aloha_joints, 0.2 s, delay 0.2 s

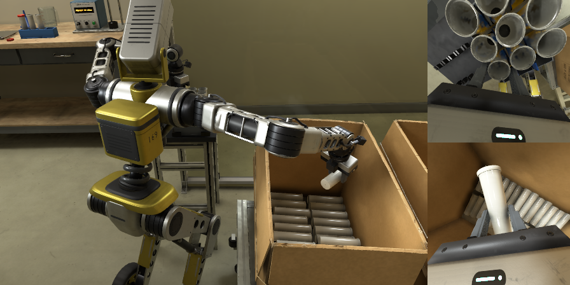R joints 73 117 -96 100 103 -47 2, 262 -602 743, 38 -1 -92, -40 -90 -16, 41. L joints 107 37 -97 115 102 -87 57, 380 110 864, 2 1 -100, -34 -94 -2, 47. Torso joints 256. Base. Camera -796 -694 1483, 75 41 -51, 46 -89 -4
[1.873, 0.637, -1.698, 2.001, 1.788, -1.526, 0.992, 0.43, 1.277, 2.049, -1.677, 1.745, 1.800, -0.816, 0.038, 0.38, 0.256, 0.000, 0.000, 0.000]

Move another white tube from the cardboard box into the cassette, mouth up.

[1.918, 0.592, -1.594, 1.913, 1.926, -1.575, 0.962, 0.43, 1.433, 2.158, -1.469, 1.829, 2.059, -1.153, -0.576, 0.25, 0.256, 0.000, 0.000, 0.000]
